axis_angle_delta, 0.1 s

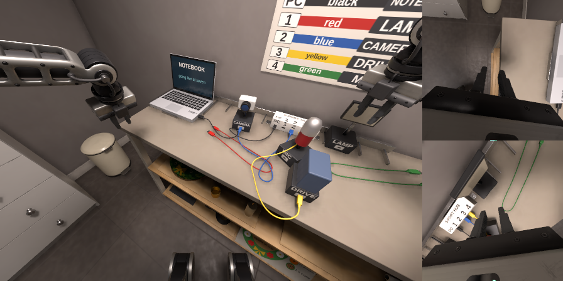R 451 -443 181, 7 -16 -98, -92 -39 0, 26. L 509 310 111, 23 26 -94, 75 -67 0, 26. Base. Head 0 46. Camera 121 0 421, 70 0 -72, 0 -100 0

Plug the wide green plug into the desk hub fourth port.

right position: -1.7 -5.4 -1.9; rotation: 0.06 0.06 -1.00 7.5
left position: 0.0 0.0 0.0
base: 0.0 0.0 0.0
head: -0.2 -0.1
